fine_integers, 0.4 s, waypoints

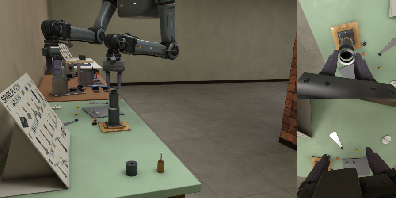R 541 22 259, 0 0 -100, 0 -100 0, 94. L 334 256 207, -1 0 -100, 74 -67 -1, 41. Base. Camera 960 1319 438, -60 -76 -23, -79 61 3
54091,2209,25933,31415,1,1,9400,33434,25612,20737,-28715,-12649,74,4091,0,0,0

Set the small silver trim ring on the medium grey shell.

54092,2215,25938,31416,1,1,9400,33370,25573,19122,-28713,-12649,69,3118,10,-5,2
